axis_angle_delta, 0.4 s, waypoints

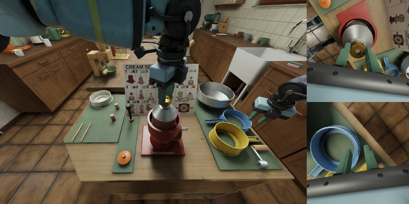R 523 -502 890, 15 -10 -98, -50 -86 1, 28. L 467 -41 1071, 0 1 -100, 80 -60 0, 35. Base. Head 0 42. Camera 209 0 1287, 74 0 -67, 0 -100 0

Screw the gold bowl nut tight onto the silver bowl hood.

right position: 0.0 0.0 0.1; rotation: 0.32 -0.95 0.00 0.2
left position: 0.0 0.0 0.0; rotation: 0.00 0.01 -1.00 48.1; gripper: 0.0
base: -0.1 0.0 0.0
